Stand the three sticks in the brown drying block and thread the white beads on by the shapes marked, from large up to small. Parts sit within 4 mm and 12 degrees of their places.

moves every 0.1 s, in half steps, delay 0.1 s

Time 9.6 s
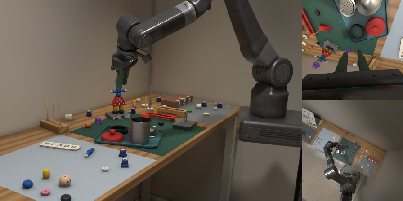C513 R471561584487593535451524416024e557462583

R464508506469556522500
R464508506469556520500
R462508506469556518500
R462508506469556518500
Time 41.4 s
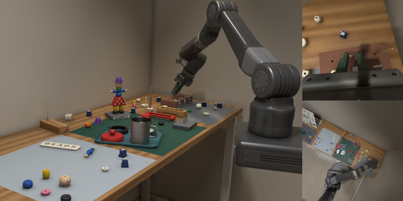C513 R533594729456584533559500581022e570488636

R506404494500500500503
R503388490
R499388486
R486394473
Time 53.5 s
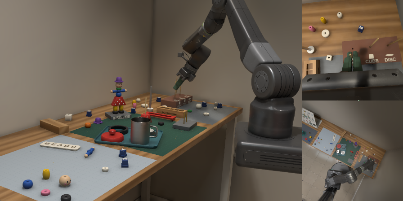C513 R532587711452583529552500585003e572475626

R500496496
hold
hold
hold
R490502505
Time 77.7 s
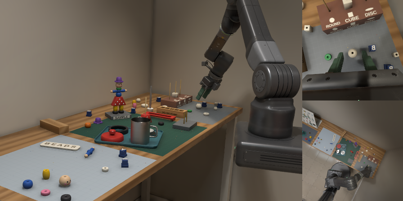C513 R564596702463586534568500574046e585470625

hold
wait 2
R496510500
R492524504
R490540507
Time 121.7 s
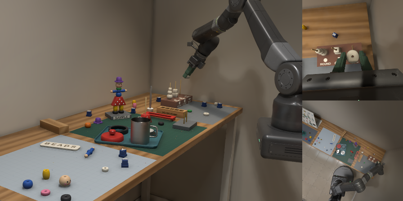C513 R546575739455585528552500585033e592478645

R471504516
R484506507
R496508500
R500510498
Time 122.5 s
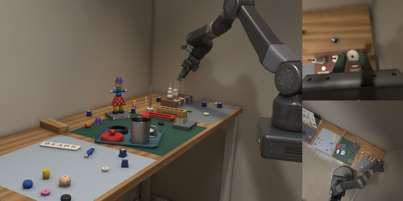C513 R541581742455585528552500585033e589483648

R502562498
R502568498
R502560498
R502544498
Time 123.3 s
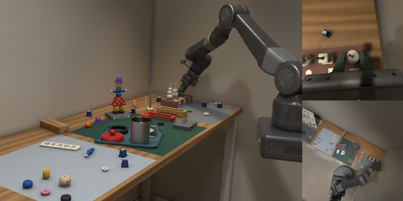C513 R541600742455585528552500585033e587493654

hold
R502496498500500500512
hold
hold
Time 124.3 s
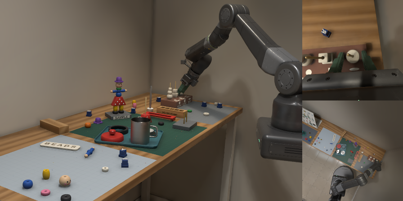C513 R542598742455585528552500585045e588490653

R525414481
R532406466
R535416450
R538436428500502498500
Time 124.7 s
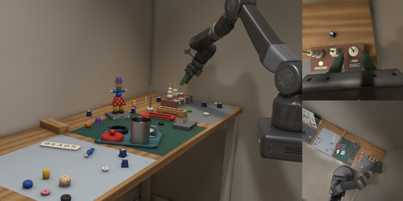C513 R546583738455585528552500585045e592479647

R539460412
R538480402498502498500
R538494400498502498500
R538498398498502496500
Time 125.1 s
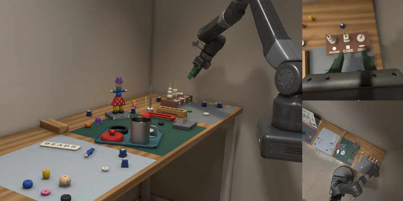C513 R554573720456585528553500585045e598464633

R538498396
R538498396498500498500
R538502398496500498500
R536506398496500496500
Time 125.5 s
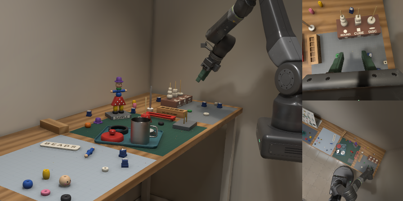C513 R563573698458586528554499584045e603454620

R534516400
R527540410
R518564427498500498500
R505580454498498496500
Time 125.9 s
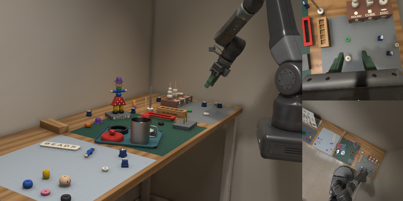C513 R570578678459587527554500584045e606448612

R497580476
R496562492
R496538498
R498516498
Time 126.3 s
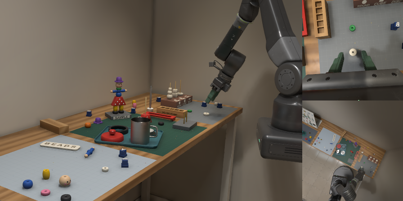C513 R570595672460588526554499584045e600456623

R500504498
hold
hold
R498510500
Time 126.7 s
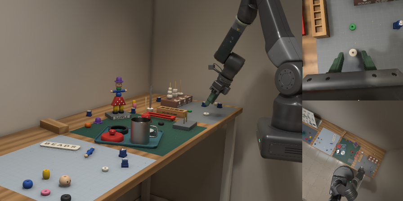C513 R570596672460588526554500584045e599456623

R494526504
R488544507
R486552507
R492544502
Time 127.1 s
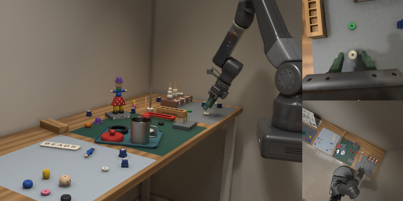C513 R568603673460588526554500584045e597460628

R498528500
R500512498
hold
hold
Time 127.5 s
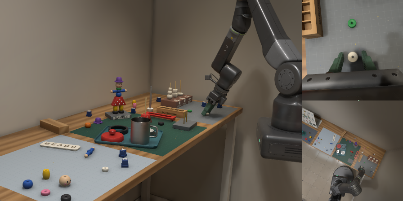C513 R567608673460588526554500584045e595465634

R502498498500500500478
hold
hold
hold
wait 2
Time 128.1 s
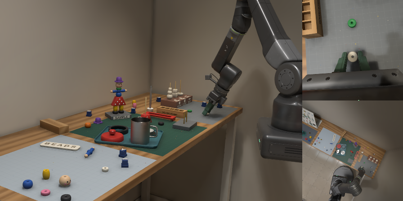C513 R567608673460588526554500584027e595465634

hold
R500500498500500500496
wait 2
R500486500
R500466500
R500438500
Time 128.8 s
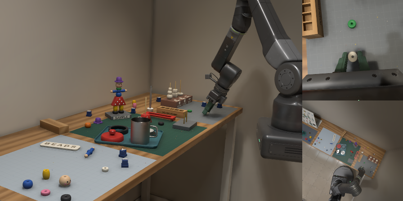C513 R567605673460588525554500584025e596463631

R498416504
R495404516500498500500
R492404531
R487414549
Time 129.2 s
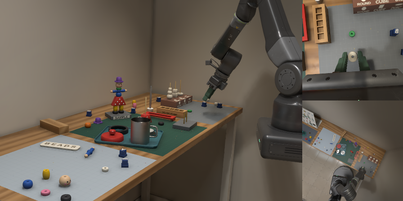C513 R566589676460588525553500585025e599455621

R480428563
R476446577
R473462588
R471478594
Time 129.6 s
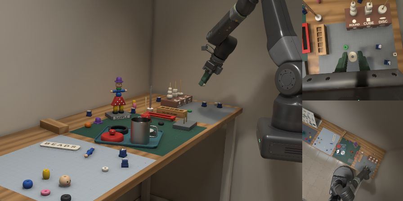C513 R561574693460588525553500585025e601453618

R471488596
R471496596500498502500
R471498596
R472500598
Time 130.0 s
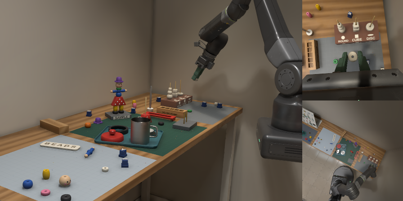C513 R555573715460588524552501585025e597462631

R471500594502500500500
R475504586
R478508575
R485508555
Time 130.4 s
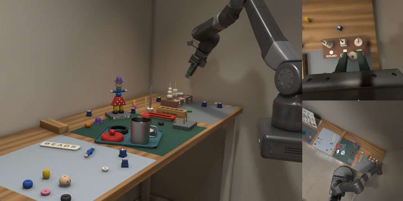C513 R549574734460589524552501586025e593474642

R492504533
R497500512
hold
hold
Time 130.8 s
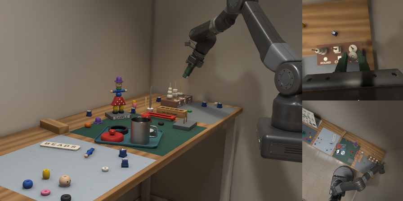C513 R547575738460588524552500585025e592478645

hold
R488498505
R475500509
R469504512
R475506509
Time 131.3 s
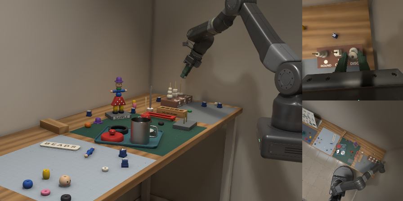C513 R544576740460588524552500585025e590479646

R486506505
R494508500
R500510498
R502514498
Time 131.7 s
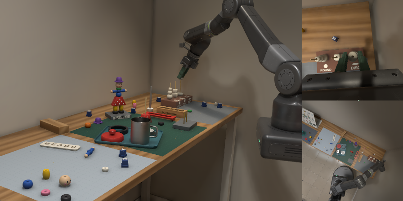C513 R541578741460588524552500585025e588483647

R502518498
R502522500
R502538500
R504554502
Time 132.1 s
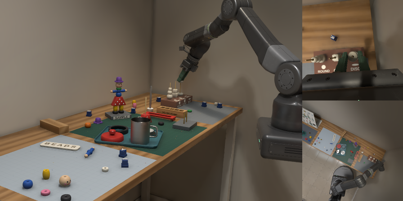C513 R541584742460588524552500585025e587486649

R504558500
R502550500
R502536500
R502522500
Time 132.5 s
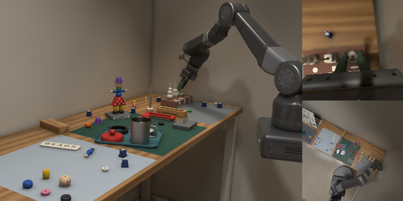C513 R541595742460588524552500585025e586491652

R502508498
hold
hold
hold
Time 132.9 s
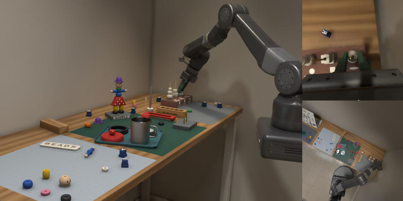C513 R541597742460588524552500585025e586493653

R500498498500500500512
hold
hold
hold
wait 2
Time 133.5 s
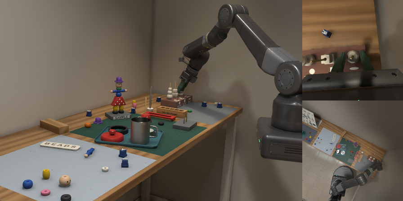C513 R541597742460588524552500585037e586493653

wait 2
R504480496
R508458494
R513428487
R513408479
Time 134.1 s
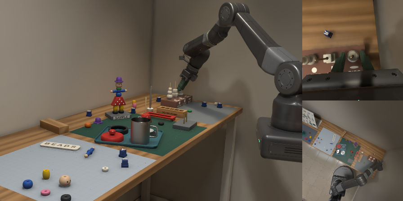C513 R542591742460588524552500585037e587487650

R503410454500496500500
R490428428500494500500
R479458407500492500500
R470482396500490500500
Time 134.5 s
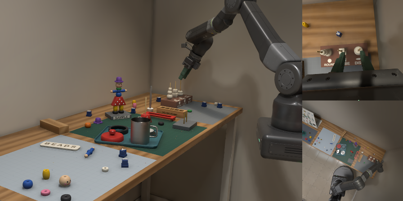C513 R541574730459588524550500587037e589472639

R466496390500486500500
R465498388500486500500
R465498388500486502500
R465498388500484502500
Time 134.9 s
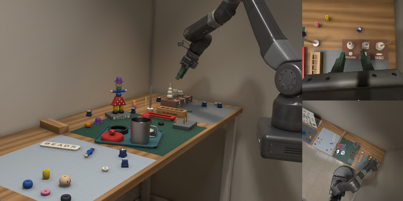C513 R535574710457588520542500591037e588465629

R466498390498484500500
R466498390498484500500
R466498390500484500500
R465498388500482500500
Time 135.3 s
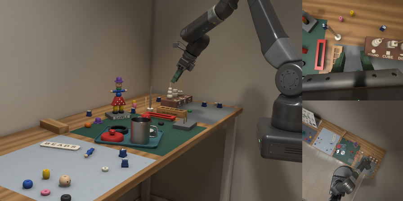C513 R527574686455588515532500595037e587458617

R465498388500480502500
R466498390500480502500
R466498390500480500500
R465498388498480500500
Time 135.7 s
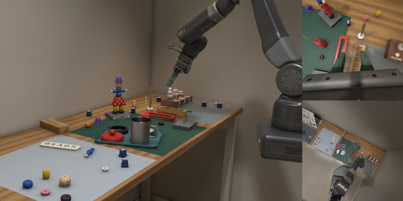C513 R520574663452587509518499598037e585453606

R465498388498478502500
R465498388500478502500
R465498388500478502500
R465498388498478500500
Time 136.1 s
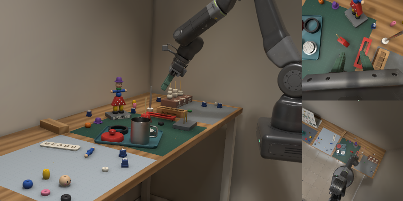C513 R512574639451587502503500600037e584450596

R465498388498476500500
R467498388500476502500
R468498390500476502500
R468498390498476502500
